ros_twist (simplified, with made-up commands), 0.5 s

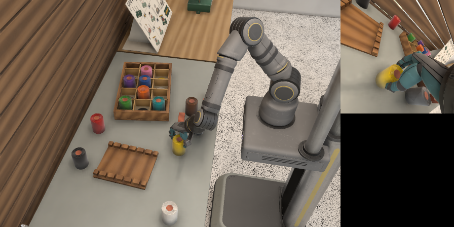R 412 167 862, 0 0 -100, 82 -57 0, 48, tips 13 9 104, 18 70 106, 3 70 105. Base. Camera 284 1014 1878, 13 -69 -71, -98 -19 0

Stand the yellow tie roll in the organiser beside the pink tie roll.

twist: {linear: {x: 0.007, y: -0.018, z: 0.057}, angular: {x: 0.00, y: 0.00, z: -0.03}}
gripper: {position: 0.031}
thumb: {thumb_x: 0.002, thumb_y: 0.033, thumb_z: -0.004}
index: {index_x: -0.002, index_y: -0.019, index_z: -0.002}
middle: {middle_x: 0.000, middle_y: -0.010, middle_z: -0.002}
cmd_vel: {linear: {x: 0.000, y: 0.000}, angular: {z: 0.000}}
